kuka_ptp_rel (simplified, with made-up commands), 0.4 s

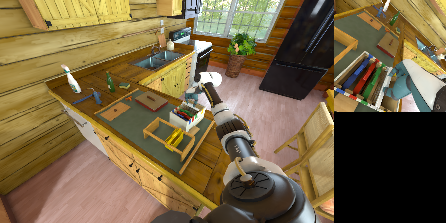R joints 39 48 64 55 -78 -29, 523 -582 1004, -3 -2 -100, 99 17 -3, 19, tips 15 23 124, 15 69 125, 7 45 63, -10 43 55, -22 42 51. Torso joints 406. Base. Head -36 40. Camera 65 -57 1518, 61 -45 -65, -59 -81 0

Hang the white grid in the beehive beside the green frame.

PTP_REL {A1 0.55, A2 -0.75, A3 -1.60, A4 -0.68, A5 0.18, A6 -0.74}
GRIP(4.2)
